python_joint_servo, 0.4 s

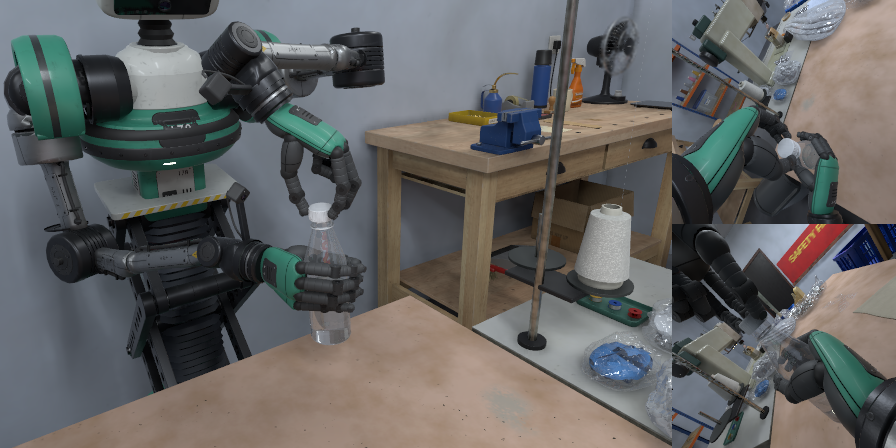R joints 16 1 -31 97 -20 -17 108, 573 87 168, 46 88 -8, 89 -46 7, 14, tips 17 35 121, 21 66 124, 4 61 122, -12 68 122, -27 89 109. L joints 104 15 -89 84 62 -110 106, 556 45 263, -3 4 -100, -71 -70 -1, 25, tips 15 -26 124, 23 -66 125, 6 -67 125, -10 -43 56, -22 -42 51. Torso joints 238. Camera 1102 -283 474, -79 51 -35, 55 83 -3
right.servo_j([0.274, 0.015, -0.548, 1.701, -0.347, -0.288, 1.884])
right.gripper.move(0.014)
right.move_thumb(0.017, 0.035, 0.121)
right.move_index(0.021, 0.066, 0.124)
right.move_middle(0.004, 0.061, 0.122)
right.move_ring(-0.012, 0.068, 0.122)
right.move_little(-0.027, 0.089, 0.109)
left.servo_j([1.824, 0.266, -1.546, 1.473, 1.075, -1.917, 1.842])
left.gripper.move(0.025)
left.move_thumb(0.015, -0.026, 0.124)
left.move_index(0.023, -0.066, 0.125)
left.move_middle(0.006, -0.067, 0.125)
left.move_ring(-0.010, -0.043, 0.056)
left.move_little(-0.022, -0.042, 0.051)
torso.move(0.238)

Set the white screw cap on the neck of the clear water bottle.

right.servo_j([0.275, 0.016, -0.551, 1.704, -0.346, -0.295, 1.882])
right.gripper.move(0.000)
right.move_thumb(0.017, 0.055, 0.114)
right.move_index(0.021, 0.056, 0.122)
right.move_ring(-0.012, 0.067, 0.122)
right.move_little(-0.027, 0.091, 0.108)
left.servo_j([1.859, 0.386, -1.598, 1.623, 1.088, -1.706, 1.628])
left.gripper.move(0.010)
left.move_thumb(0.015, -0.043, 0.119)
left.move_index(0.022, -0.058, 0.123)
left.move_middle(0.006, -0.059, 0.122)
